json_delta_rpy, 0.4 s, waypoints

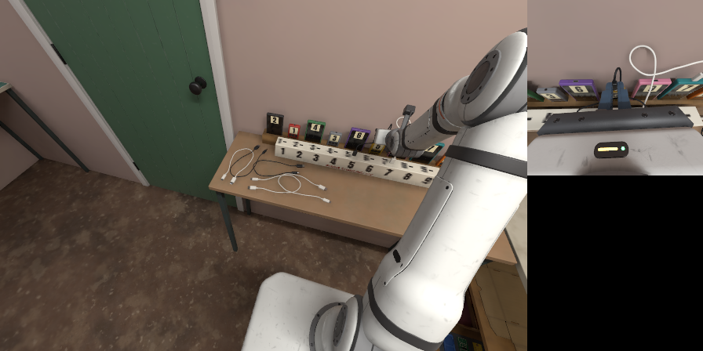R 710 -69 175, 84 -2 -54, 4 -99 9, 8. Base. Camera -4 173 705, 59 19 -78, 30 -95 0

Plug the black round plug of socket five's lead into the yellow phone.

{"arm": {"position": {"x": 20.0, "y": -2.7, "z": -18.7}, "rotation": {"roll": 5.1, "pitch": 3.0, "yaw": -1.2}, "grip": 0.05}, "base": {"forward": -0.1, "left": 0.0, "turn_left": 0.0}}
